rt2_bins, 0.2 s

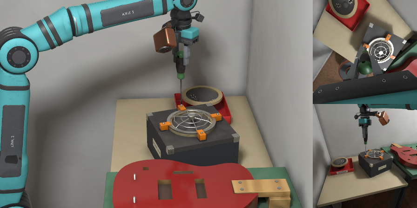R 680 -168 1102, 0 0 -100, 31 -95 0, 31. Base. Camera -357 -1456 1814, 52 72 -47, 81 -59 -2

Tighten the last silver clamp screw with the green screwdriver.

0 128 128 129 129 129 214 203 128 128 128
